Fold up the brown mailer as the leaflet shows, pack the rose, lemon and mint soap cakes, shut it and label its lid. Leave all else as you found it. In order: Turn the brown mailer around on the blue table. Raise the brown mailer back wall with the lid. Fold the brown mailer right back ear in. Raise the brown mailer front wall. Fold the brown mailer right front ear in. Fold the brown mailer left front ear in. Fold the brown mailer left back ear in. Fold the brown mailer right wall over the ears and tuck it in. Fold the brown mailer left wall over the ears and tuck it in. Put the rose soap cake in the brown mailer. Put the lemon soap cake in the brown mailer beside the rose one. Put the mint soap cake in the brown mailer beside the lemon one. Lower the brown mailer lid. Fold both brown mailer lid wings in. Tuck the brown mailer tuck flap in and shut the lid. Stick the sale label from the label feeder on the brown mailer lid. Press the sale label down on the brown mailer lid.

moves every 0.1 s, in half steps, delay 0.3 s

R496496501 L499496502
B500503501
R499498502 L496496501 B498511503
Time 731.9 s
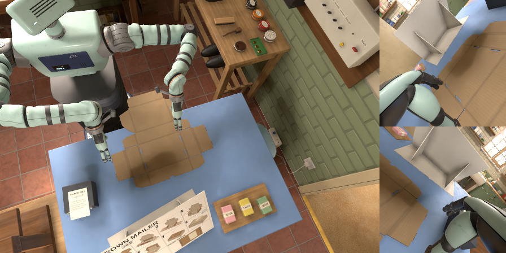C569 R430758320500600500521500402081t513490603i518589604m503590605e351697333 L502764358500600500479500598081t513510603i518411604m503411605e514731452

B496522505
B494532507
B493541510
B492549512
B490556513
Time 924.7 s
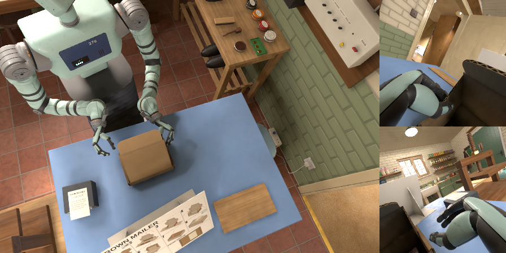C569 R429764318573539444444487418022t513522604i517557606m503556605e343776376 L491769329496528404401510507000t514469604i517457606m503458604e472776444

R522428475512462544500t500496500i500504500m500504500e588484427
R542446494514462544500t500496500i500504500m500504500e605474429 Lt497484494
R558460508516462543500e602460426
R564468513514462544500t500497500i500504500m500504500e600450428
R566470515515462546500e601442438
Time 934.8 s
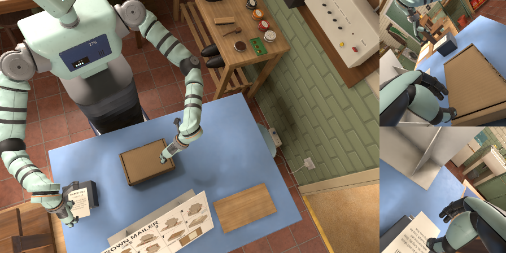C569 R405757259494597523525524406044t513512604i518569605m503569605e348734314 L494761314498600498575503566026t513480604i518442605m503441605e515719401

hold
R503496503
hold
hold
hold
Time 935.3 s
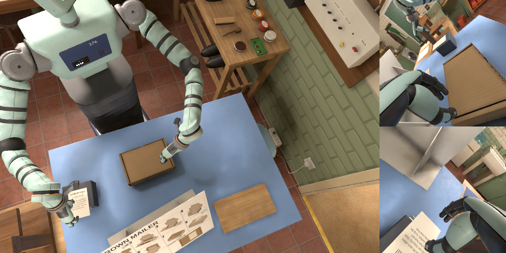C569 R406757259494597523524524406048t513509604i518570605m503570605e348734314 L494761314498600498575502566026t513480604i518442605m503442605e515719401

R501512489520500505500
R502530479540500509500m500499500
R504540478543500511500
R503542482538500510500t500501500
R502538493527500507500i500499500m500499500
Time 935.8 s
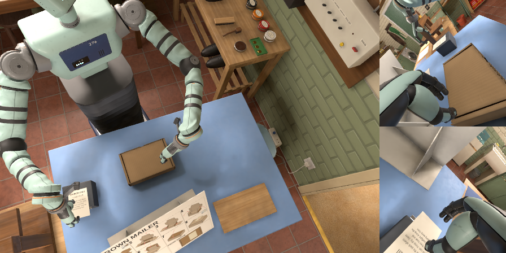C569 R406759257491594534524535409048t513509604i518570605m503570605e355731312 L494761314498600498575502566026t513480604i518442605m503442605e515719401

R499534502514500504500t500502500i500498500m500498500
R498530507507500504500t500505500i500497500
R496528507505500503500t500502500m500498500
R497516505502500501500t500505500i500495500m500495500
Rm500495500
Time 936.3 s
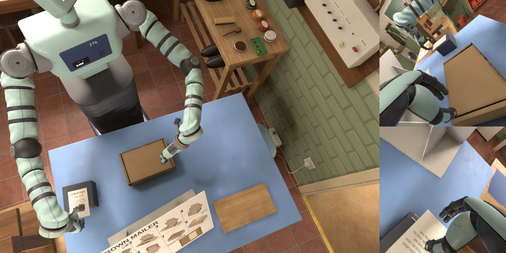C569 R407771255485580558520560423045t513510604i518568605m503568605e369724310 L494761314498600498575502566026t513480604i518442605m503442605e515719401

Rt500504500i500495500m500495500
Rt499504500i500496500m500495500
Rt499504500i500496500m500495500
Rt500504500i500496500m500495500
Rt500504500i500496500m500495500
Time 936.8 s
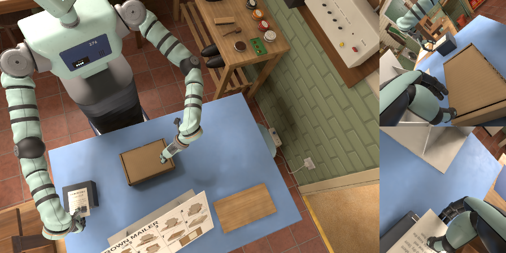C569 R407774255484579560520562424034t513516604i518562605m503562605e371723311 L494761314498600498575502566026t513480604i518442605m503442605e515719401

Rt500504500i500496500m500495500
Rt500504500i500496500m500495500
Rt500504500i500496500m500495500
Rt500504500i500496500m500495500
Rt500504500i500496500m500494500
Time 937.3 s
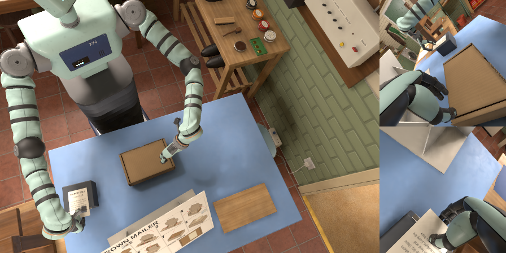C569 R406774255484579560520562424021t513522605i518556605m503554605e371723311 L494761314498600498575502566026t513480604i518442605m503442605e515719401

Rt500505500i500496500m500494500
Rt500505500i500496500m500494500
Rt500505500i500496500m500495500
Rt500500499i500495500
Rt500504499i500498500m500498499
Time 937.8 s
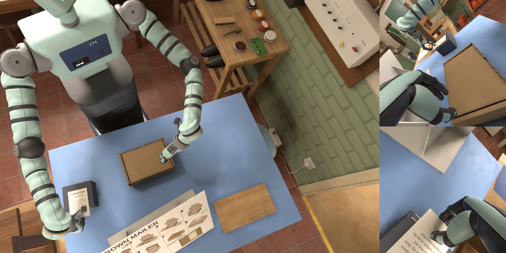C569 R406774255484579560520562424008t513528605i518550605m503546606e371723311 L494761314498600498575502566026t513480604i518442605m503442605e515719401

Rt501511497i500495498m500497498
Rt501517495i499492496m501495497
R500494506t502517494i499492496m501494497
R499484504t502517494i499492497m501493497
R499472504i500494498
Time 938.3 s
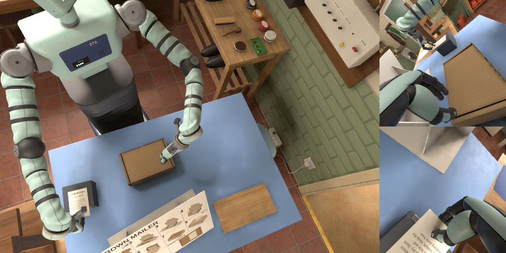C569 R406774255484579560520562424002t513530604i518547605m503543606e371723311 L494761314498600498575502566026t513480604i518442605m503442605e515719401

R500460506t501514494m500493496
R498452509
R496448514502500501500t501512495i500494497m500493496
R493444521506500500500
R493438527506500500500
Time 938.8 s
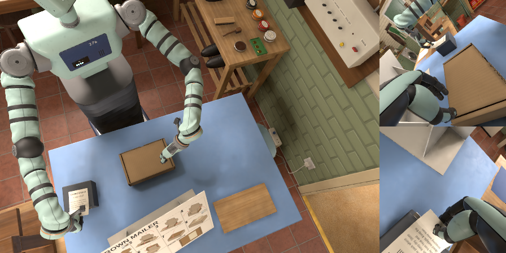C569 R406768255484579559520561424000t513535603i517544604m504541605e369722310 L494761314498600498575502566026t513480604i518442605m503442605e515719401

R492432531507500502500
R491426536507500502500e476472490
R494428537507498502500e465456487
R507454533507484502500e485460490
R522482527506466500500e513472494
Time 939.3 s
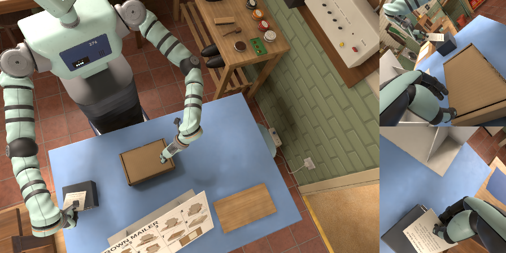C569 R405752261483576563519565426000t514535603i518544604m505541605e363719308 L494761314498600498575502566026t513480604i518442605m503442605e515719401

R532494526504456501500e528480496
R537498527504452501500e531482500
R538498533504448501500e532480497
R539496535503444503500e535482500
R541496536503442503500e543490505
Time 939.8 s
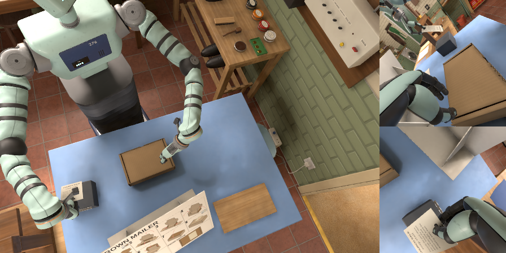C569 R409744269465573559537568437000t514535603i518544604m505541605e364712307 L494761314498600498575502566026t513480604i518442605m503442605e515719401

R544498538503438503500e543494506
R545498541503434503500e543490505
R545498541501434504500e541494507
R545496543501434504500e542496509
R546496545502432506500e543498511
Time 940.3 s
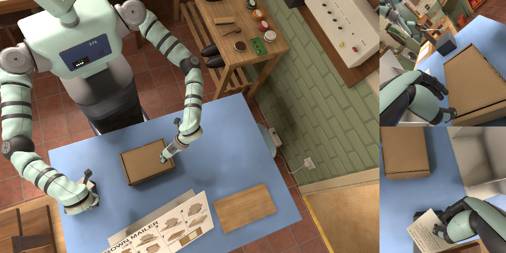C569 R420745277436570532562571468000t514535603i518544604m505541605e373708307 L494761314498600498575502566026t513480604i518442605m503442605e515719401

R546498545500430506500i499495498e541498511
R545498543499428504500e537500512
R544498544499428504500e532500512
R542498544497428505500
R539498543497430505500e526506511
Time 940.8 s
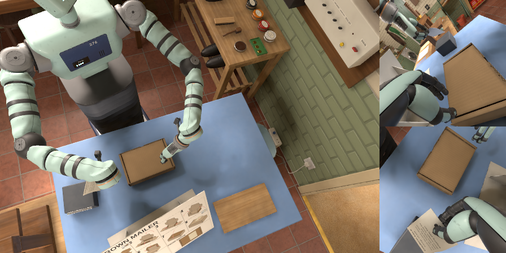C569 R433744287427566484565575513000t514535603i518544604m505541605e382707310 L494761314498600498575502566026t513480604i518442605m503442605e515719401

R539498541497432505500e524508512
R537498542497432503500
R536500540497432503500
R533498536497436503500e515516510
R531498535496438501500e510512507
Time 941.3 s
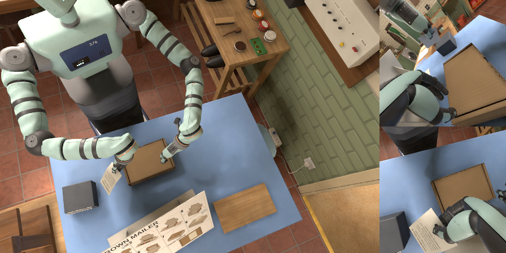C569 R446745297451562438539579548000t514535603i517544604m505541605e389709313 L494761314498600498575502566026t513480604i518442605m503442605e515719401

R530498533496440501500e512526511
R530498531496442501500
R527498528496446499500
R524498525496450499500
R521498523496454499500
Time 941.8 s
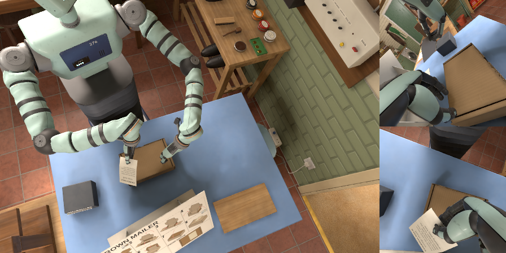C569 R457745306495559419503581559000t514535603i517544604m505541605e392715315 L494761314498600498575503566026t513480604i518442605m503442605e515719401

R519502522498462499500
R506520521499478498500e500542515
R495536520500492500500e496544516
R493526512m499493496
hold
